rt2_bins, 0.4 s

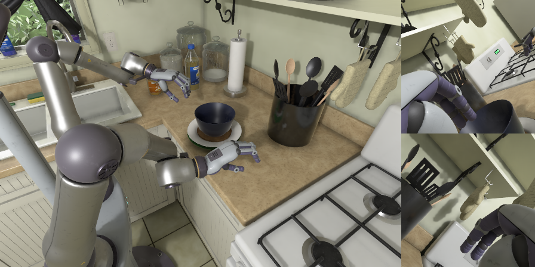R 554 -128 143, 78 -9 -62, 62 3 78, 45, tips 16 21 137, 25 82 138, 5 82 138, -15 83 133. L 454 259 199, 43 -32 -85, -68 50 -53, 39, tips 17 -24 137, 25 -79 138, 5 -80 138, -14 -80 134. Camera 256 -548 656, 26 74 -62, 94 -35 -2

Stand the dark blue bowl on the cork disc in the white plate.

1 128 128 128 128 128 128 146 128 128 128 128 128 128 128 128 128 128 128 128 128 128 128 128 128 128 160 128 128 128 128 128 128 128 128 128 128 128 128
